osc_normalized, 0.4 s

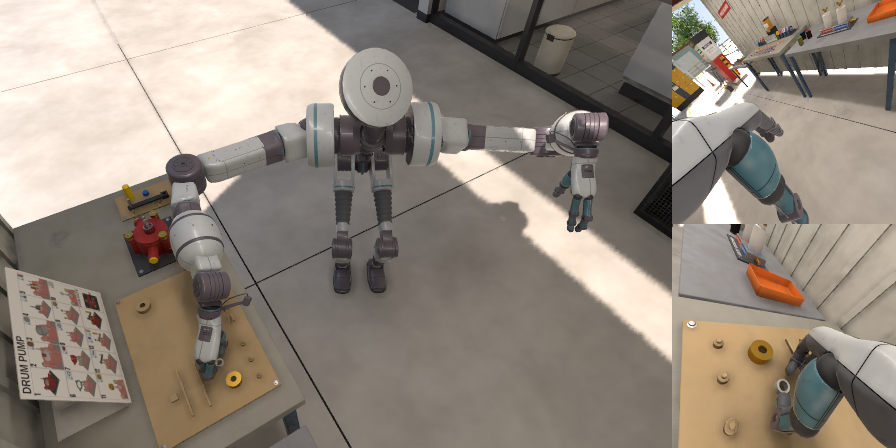R 870 -495 10, 3 -1 -100, 97 -23 4, 19, tips 24 31 133, 25 86 136, 9 54 93. L 508 568 259, 0 0 -100, -100 0 0, 119, tips 21 14 152, 30 -130 154, 6 -130 154. Base. Camera 1401 -153 1230, -66 1 -75, 2 100 0

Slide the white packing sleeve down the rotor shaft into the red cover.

[0.003, 0.001, -0.042, 0.000, 0.000, 0.000, 0.69, 0.000, 0.000, 0.000, 0.000, 0.000, 0.000, 0.000, 0.000, 0.000, 0.000, 0.000, 0.000, 0.000, 0.000, 0.000, -1.00, 0.000, 0.000, 0.000, 0.000, 0.000, 0.000, 0.000, 0.000, 0.000, 0.000, 0.000, 0.000]
